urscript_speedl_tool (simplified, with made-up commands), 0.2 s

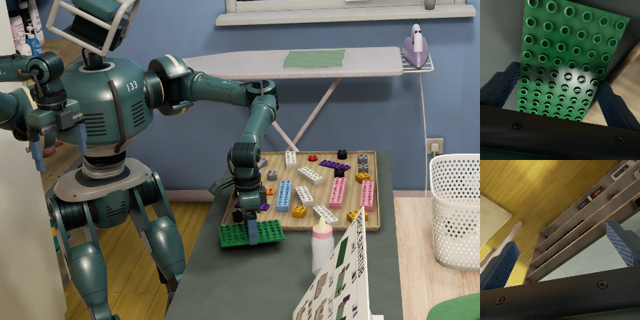R -451 619 1513, 0 100 -1, 62 1 78, 110. L -38 900 1621, 0 100 0, -11 0 99, 94. Base. Camera 945, -3 40 92, 100 7 0

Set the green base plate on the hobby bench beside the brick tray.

right: speedl(in_tool([0.000, 0.000, 0.000, 0.00, 0.00, 0.00]), a=5)
right: rq_move(0)
left: speedl(in_tool([0.032, 0.027, 0.038, -0.04, -0.03, 0.73]), a=5)
left: rq_move(59)
set_base([0.000, 0.000, 0.00])
